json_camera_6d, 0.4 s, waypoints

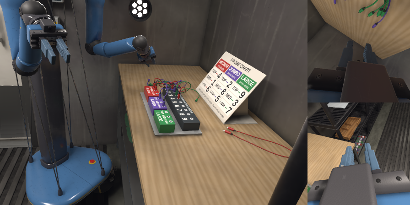R -251 -121 623, 54 70 -46, -77 21 -60, 27. L -18 -237 1391, 23 29 93, -93 36 12, 26. Base. Camera 581, 10 -89 -44
{"right": {"position": [-0.251, -0.121, 0.623], "rotation": [0.321, -0.683, -0.657, -0.775, 0.209, -0.596], "gripper": 0.027}, "left": {"position": [-0.018, -0.237, 1.391], "rotation": [0.296, 0.889, -0.349, -0.926, 0.357, 0.122], "gripper": 0.026}, "base": [0.000, 0.000, 0.000]}

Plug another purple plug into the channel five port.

{"right": {"position": [-0.250, -0.121, 0.623], "rotation": [0.321, -0.683, -0.657, -0.775, 0.209, -0.596], "gripper": 0.027}, "left": {"position": [-0.036, -0.168, 1.500], "rotation": [-0.126, 0.981, -0.149, -0.991, -0.118, 0.063], "gripper": 0.026}, "base": [0.000, 0.000, 0.000]}
